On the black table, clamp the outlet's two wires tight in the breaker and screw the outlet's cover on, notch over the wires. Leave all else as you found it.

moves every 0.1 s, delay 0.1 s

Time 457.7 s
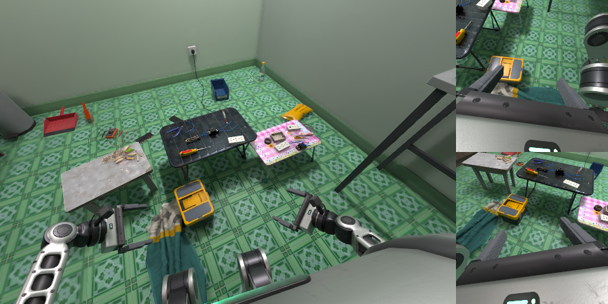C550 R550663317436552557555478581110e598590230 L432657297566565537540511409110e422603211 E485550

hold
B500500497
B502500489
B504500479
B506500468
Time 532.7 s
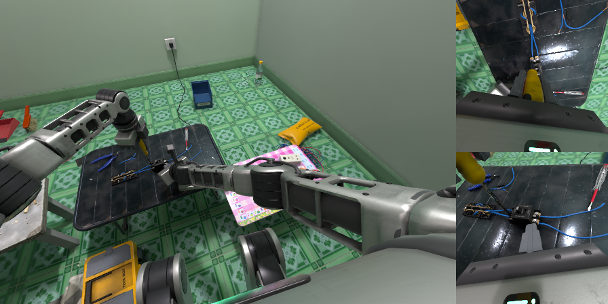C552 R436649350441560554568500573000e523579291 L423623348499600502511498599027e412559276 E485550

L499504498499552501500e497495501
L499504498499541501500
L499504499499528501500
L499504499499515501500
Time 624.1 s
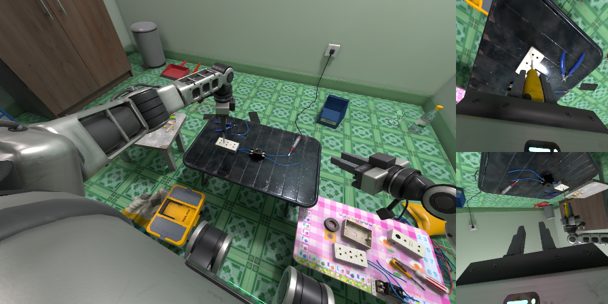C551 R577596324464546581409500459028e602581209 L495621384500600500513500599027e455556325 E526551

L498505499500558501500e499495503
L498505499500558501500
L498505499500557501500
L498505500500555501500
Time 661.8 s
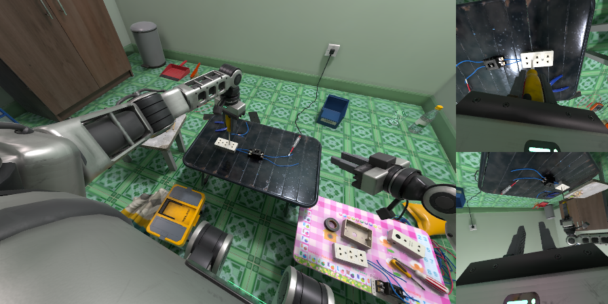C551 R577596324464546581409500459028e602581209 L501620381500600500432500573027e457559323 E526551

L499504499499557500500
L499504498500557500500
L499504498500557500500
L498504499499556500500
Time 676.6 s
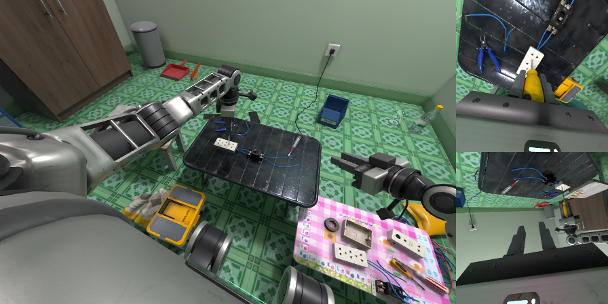C551 R577596324464546581409500459028e602581209 L500621380500600500489500401027e459564320 E526551

L499504499500544500500
L499504499500553500500
L500504499500557501500
L500504499500558501500
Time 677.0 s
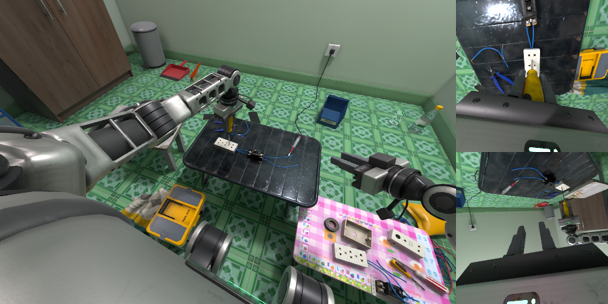C551 R577596324464546581409500459028e602581209 L500621380501600501428501431027e458563321 E526551

L499504499500557500500
L499505498500557500500
L499505498500558501500e496495503
L499505499499558501500e498493503
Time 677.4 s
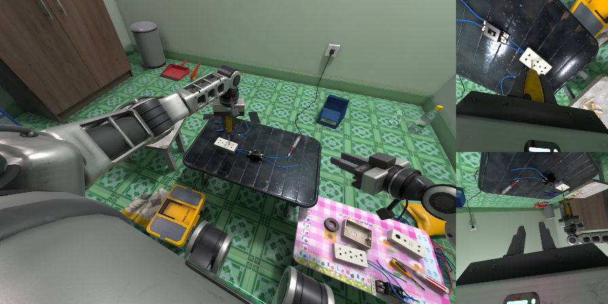C551 R577596324464546581409500459028e602581209 L500621380501600501401501511027e457562322 E526551

L499505499499558501500
L499505498499558501500
L499505498500558501500
L498505498500557500500
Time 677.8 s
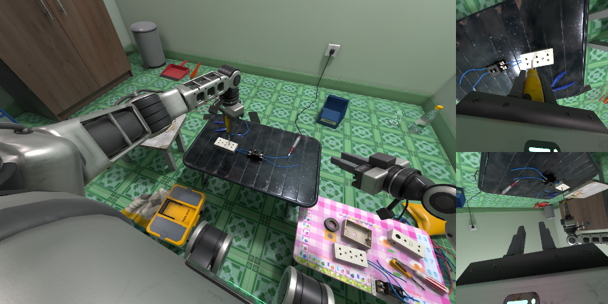C551 R577596324464546581409500459028e602581209 L500621380501600500445500583027e456559323 E526551

L498505499499557501500
L499505499499558501500
L499505498500558501500
L498505498500558501500
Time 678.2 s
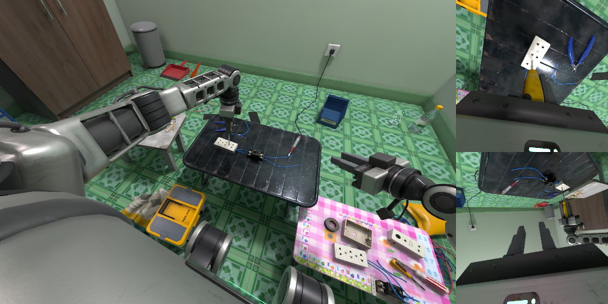C551 R577596324464546581409500459028e602581209 L500621380501600500528500596027e456558324 E526551

L498505499500558501500
L498505499500557501500e499495503
L498505499500557501500
L498505499500556501500
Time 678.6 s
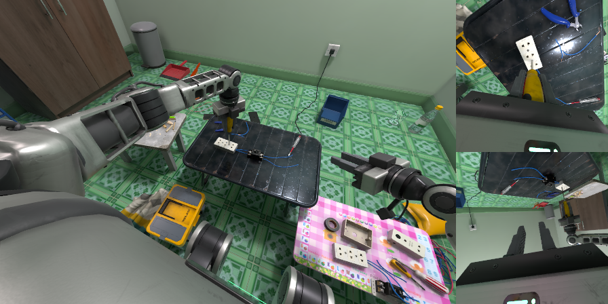C551 R577596324464546581409500459028e602581209 L500621380501600500587499550027e455556325 E526551

L498505499500545501500
L498505499500531501500
L498505499500516501500
hold
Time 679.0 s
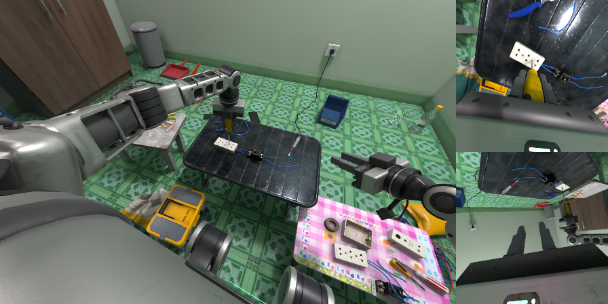C551 R577596324464546581409500459028e603581209 L500621380501600500598499482027e454555325 E526551

L499505500499501501500
hold
hold
L499502500500495501500
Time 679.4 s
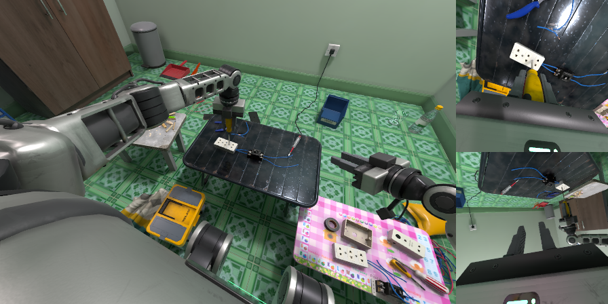C551 R577596324464546581409500459028e603581209 L500621380500600500598500480027e455555325 E526551

L499499501500491501500
L500496500500494500500
L501492500500496500500
L500490500500488500500
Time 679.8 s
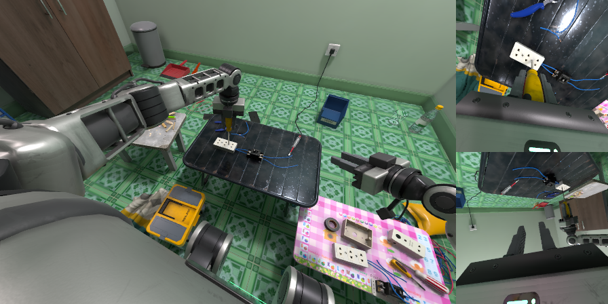C551 R577596324464547581409500459028e602581209 L500619380500600500599500489027e455554325 E526551

L500490500500475500500
L500494500500461500500
L500498500500450500500
L500500500500445500500
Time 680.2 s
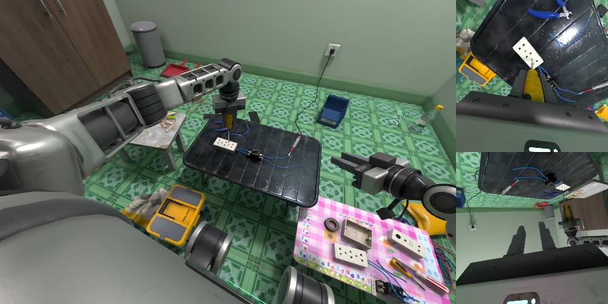C551 R577596324464546581409500459028e603581209 L500616380500600500594500535027e454554325 E526551

L501500500500444500500e501501500
L501499499500444500500
L500499500500444500500
L500500500499444500500
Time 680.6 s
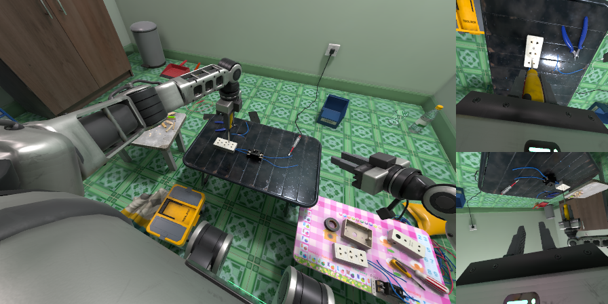C551 R577596324464546581409500459028e603581209 L500616380501600500535500594027e454555325 E526551

L500501500499444501500
L500500500500444501500
L500500500500444500500
L500500500500445500500
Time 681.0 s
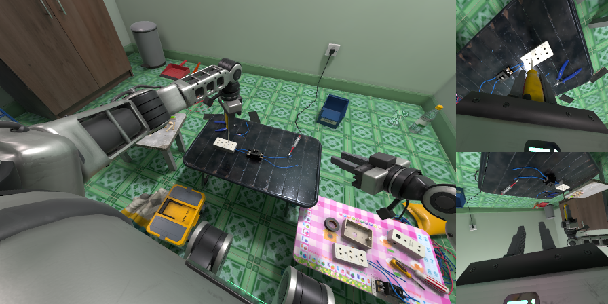C551 R577596324464546581409500459028e603581209 L500616380500600500452500588027e455557324 E526551

L500500500500444500500e500502499
L500499500500444500500
L500499500500444500500
L500500500500444500500
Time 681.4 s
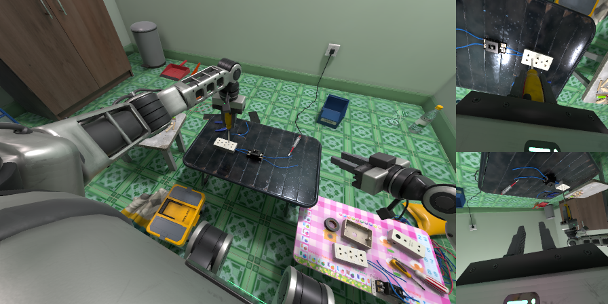C551 R577596324464546581409500459028e603581209 L500616380501600500402501522027e455559323 E526551

L500500500500444501500
L500500500500444501500
L500501500500444500500
L499501500500444500500e501503498
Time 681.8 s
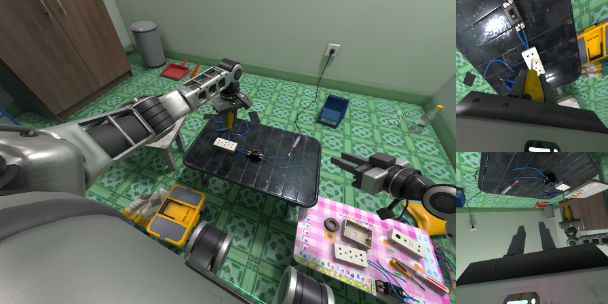C551 R577596324464547581409500459028e602581209 L500616380500600500420500440027e457561322 E526551

L499501500500446500500
L500501501501456500500
L500502500500469500500
L500500500500483500500
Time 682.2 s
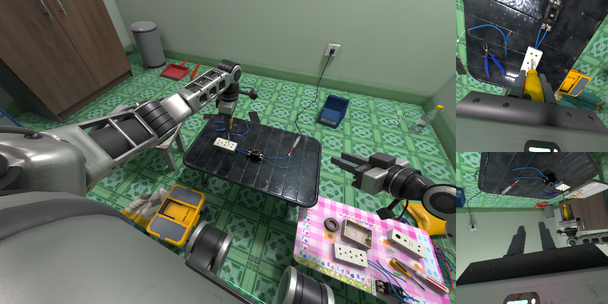C551 R577596324464546581409500459028e602581209 L500617380500600500480500402027e458563321 E526551

L500500500
hold
hold
hold
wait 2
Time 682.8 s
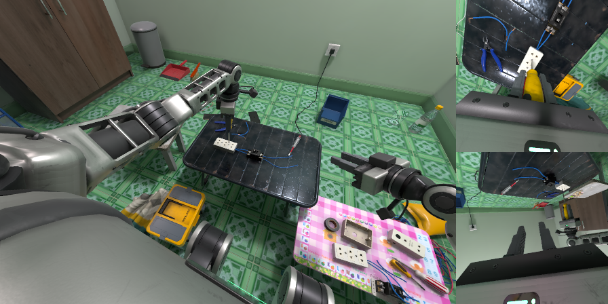C551 R577596324464546581409500459028e602581209 L500617380500600500490500401027e459563321 E526551

hold
L499503500500499500500
L499506500
L499506500500499500500
L500504500
L500503500
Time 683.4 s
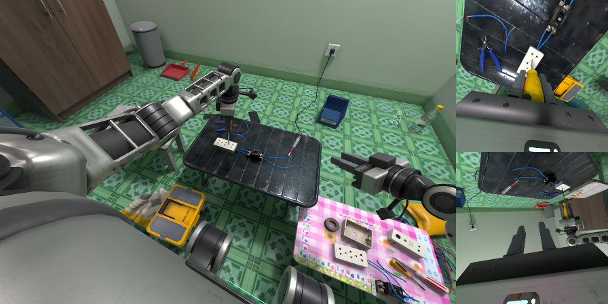C551 R577596324464546581409500459028e602581209 L500619380500600500491500400027e459564320 E526551

L500502500
hold
L500501500
hold
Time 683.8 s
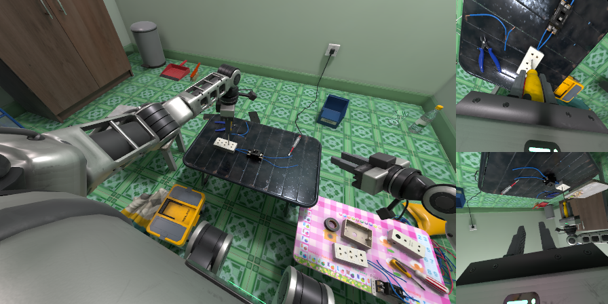C551 R577596324464546581409500459028e602581209 L500620380500600500491500400027e459564320 E526551

L500501500
hold
hold
hold
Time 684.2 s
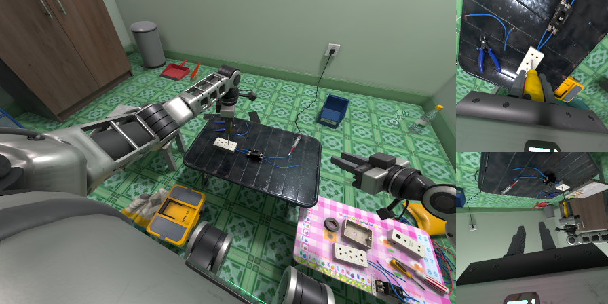C551 R577596324464546581409500459028e602581209 L500621380500600500491500400027e459564320 E526551

L500502499500514500500
L499504499500531500500
L499504499500544500500
L499504499499552501500
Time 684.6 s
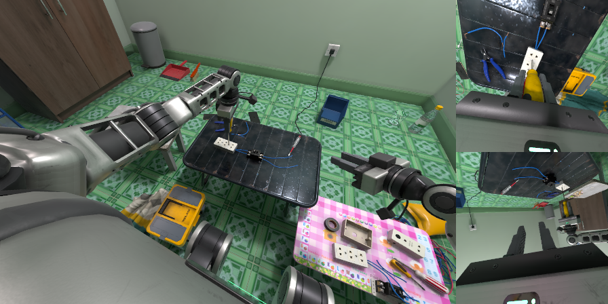C551 R577596324464546581409500459028e602581209 L500621380500600501469501405027e459564320 E526551

L499504499499556501500
L499504498500558501500e494496503
L499504498500558501500e495496503
L499504499499557501500e498495503
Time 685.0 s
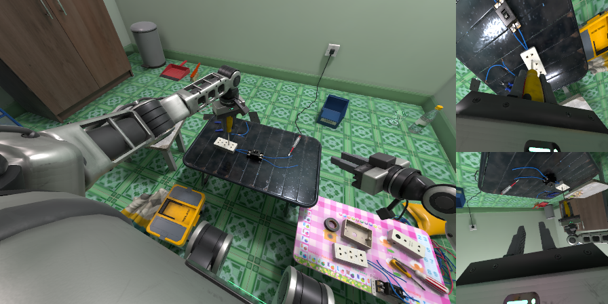C551 R577596324464546581409500459028e602581209 L500621380500600501405501469027e457562322 E526551

L499504499499557501500
L499505499499558501500
L499505498499558501500
L498505498500557501500
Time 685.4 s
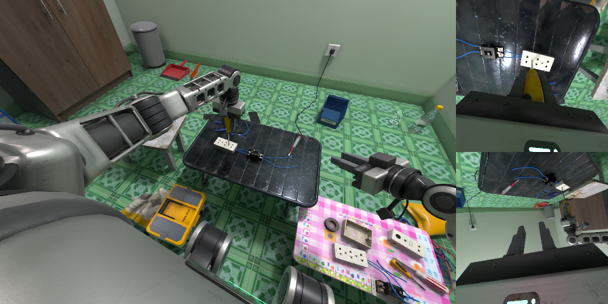C551 R577596324464546581409500459028e603581209 L500621380500600501415500553027e456560323 E526551

L498505498500557501500
L498505499499558501500
L498505499499558501500
L498505499500557501500
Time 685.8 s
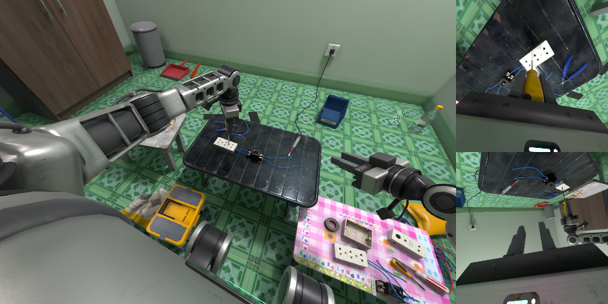C551 R577596324464546581409500459028e603581209 L500621380501600501486500599027e455559323 E526551

L498505499500557501500
L498505499500558501500e499495502
L498505499500558501500e498495502
L498505499500557501500e499497502
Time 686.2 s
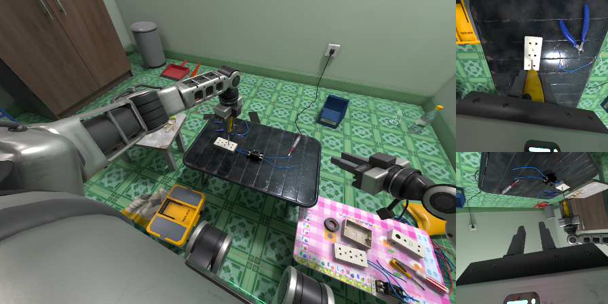C551 R577596324464546581409500459028e603581209 L500621380501600500567499574027e454557324 E526551

L498505499500557501500
L498505499500556501500
L499505499500545501500
L499505499500530501500
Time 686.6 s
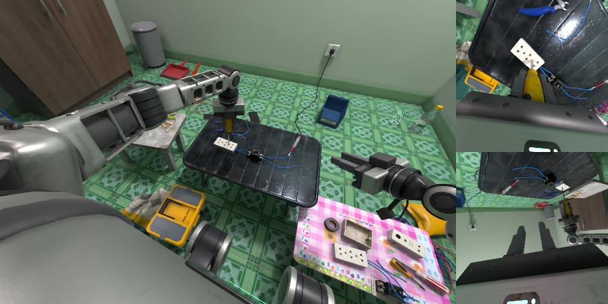C551 R577596324464546581409500459028e603581209 L500621380501600500600499501027e454555325 E526551

L499505499500516501500
hold
hold
L499502500500496500500
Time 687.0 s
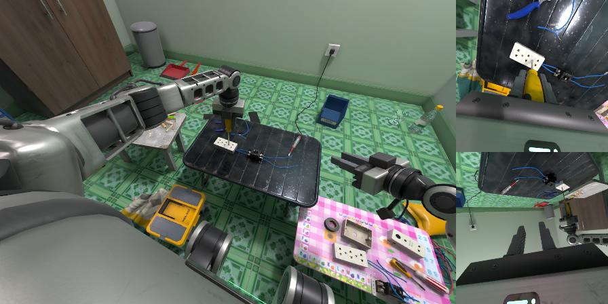C551 R577595324464546581409500459028e603581209 L500621380500600500598500480027e454555325 E526551

L499500501500492500500
L499496501500493500500
L500492500500495500500
L500489501500488500500
